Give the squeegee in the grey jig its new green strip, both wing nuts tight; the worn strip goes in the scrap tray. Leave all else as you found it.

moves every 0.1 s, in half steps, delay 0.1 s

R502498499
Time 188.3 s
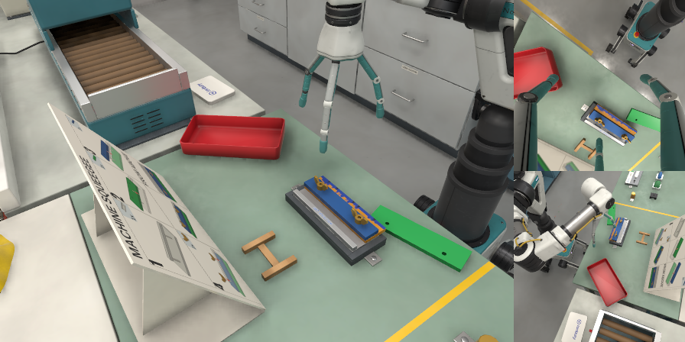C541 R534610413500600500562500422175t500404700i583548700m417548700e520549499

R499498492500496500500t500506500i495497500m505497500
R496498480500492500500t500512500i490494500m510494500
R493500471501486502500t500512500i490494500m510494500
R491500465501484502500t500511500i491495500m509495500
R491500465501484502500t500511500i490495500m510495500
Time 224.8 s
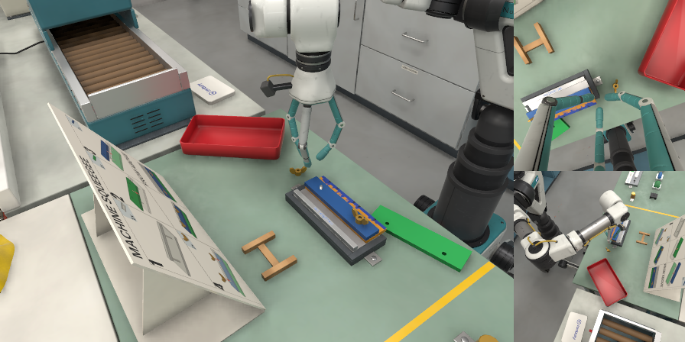C541 R523623396500600500555500583024t500481700i516509699m484509699e519553482

R558496393501644502500
R559498395500644500500
R554500401500634500500
R550500413498620501500
R539500433498594501500
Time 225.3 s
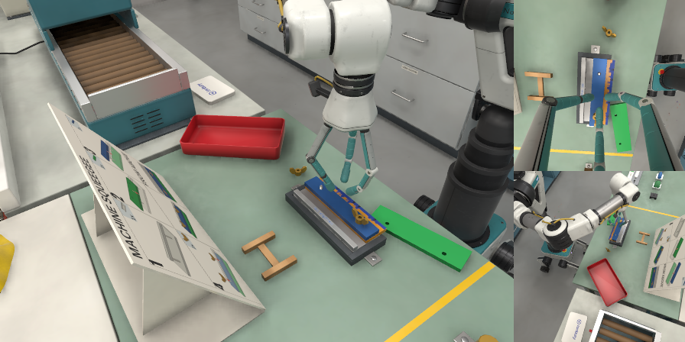C541 R534622375500600501600500502024t500481700i516509699m484509699e523550463

R527502454498566501500
R517504474498540501500
R510506486500522500500
R506504494500510500500
hold
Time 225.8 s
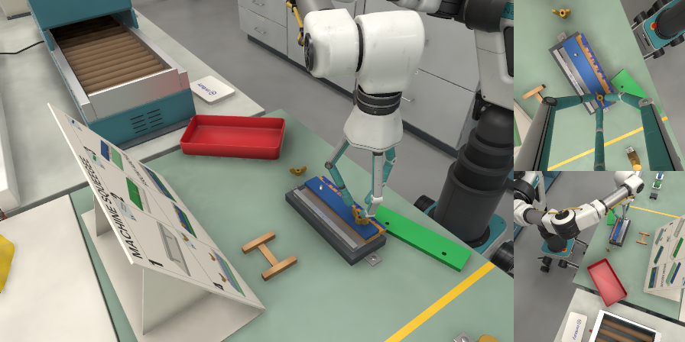C541 R539624365500600500589500454024t500481700i516509699m484509699e527549453

hold
hold
R501504497
R499510496500502500500
R499518496
R501522497
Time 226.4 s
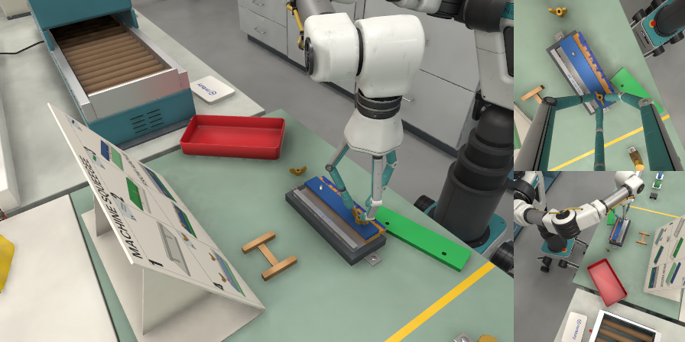C541 R539625364500600500588500452024t500481700i516509699m484509699e527550453

R502524499
R504522501499496503500
R505514503499478503500
R508506504500452500500
R507500502500416500500e498506501
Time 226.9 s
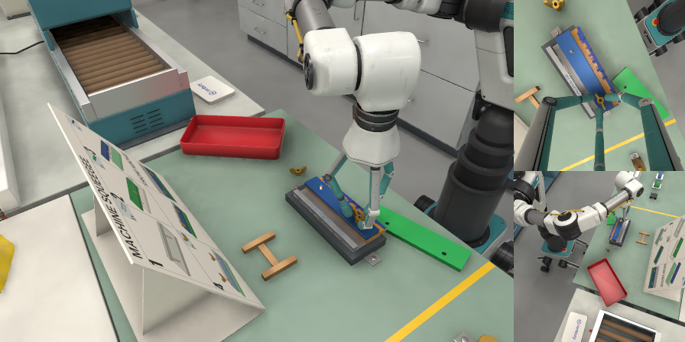C541 R539630364500600500591500459024t500481700i516509699m484509699e527553453

R504498501500388500500
R504498501500370500500
R504498501500364500500
R504498501500362500500m502503500
R504498501501362502500
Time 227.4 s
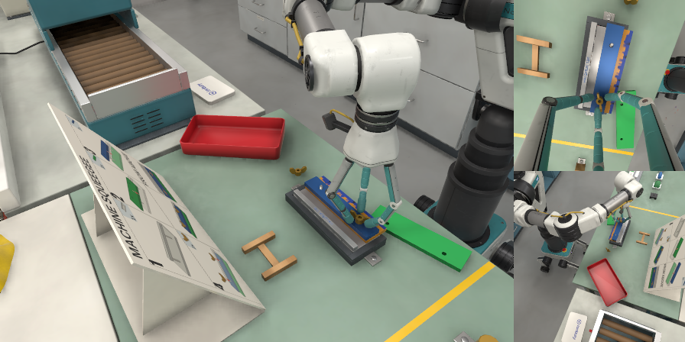C541 R539630364500600500594500534025t500481700i516509699m482507699e526554453

R504498501501362502500m503504500
R503498501501362502500
R503498501500364500500m503505500
R503498501500364500500e498510501
R503498501500362500500m503504500
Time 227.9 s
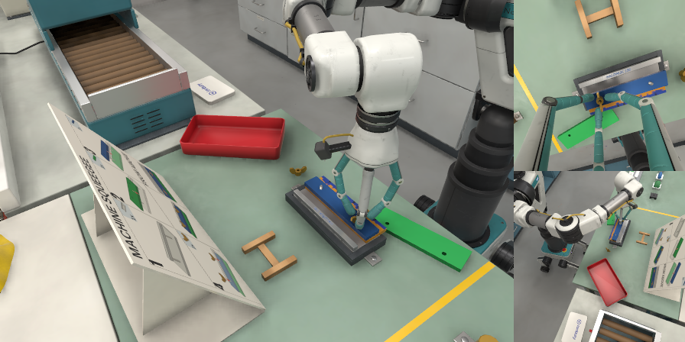C541 R540630364500600500519500598024t500481700i516509699m483508700e526557453

R503498501500362500500
R501498502500362500500
R500498500500362500500
R500498500500362500500
R502498499500362500500
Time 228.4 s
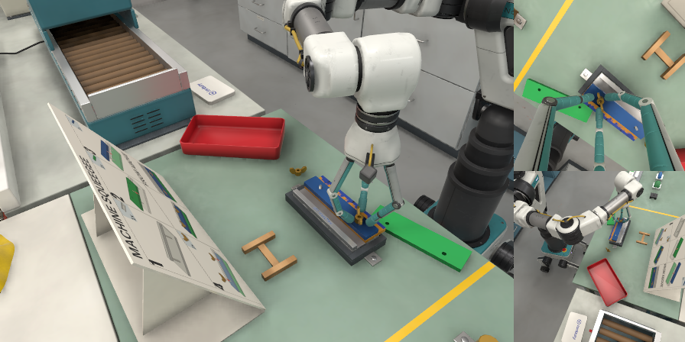C541 R540630365501600500425500566024t500481700i516509699m484509700e525560453

R502498499500364500500
R502498499498364501500e499504498
R501498497498362501500
R503498497500362500500
R503498497500362500500
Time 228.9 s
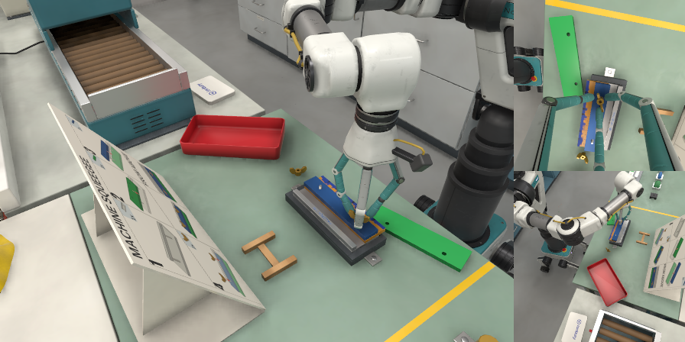C541 R539630365500600500409500459025t500481700i516509699m483510700e525561452

R503498497500364500500
R504498499500376500500m504503499
R504498499500394500500
R506498498500430500500
Rm503502500
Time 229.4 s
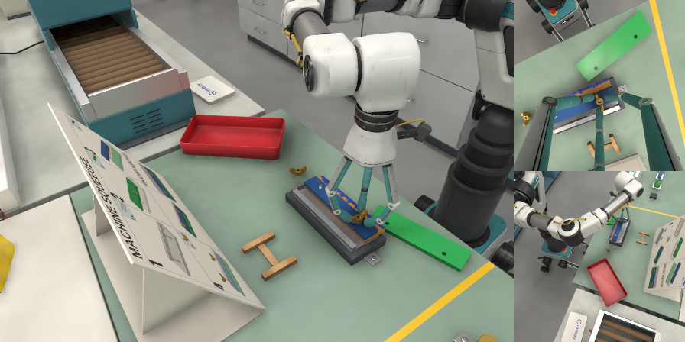C541 R539630365500600500477500403024t500481700i516509699m484510699e525563452

hold
hold
hold
Rm503501499
R504494499500506500500
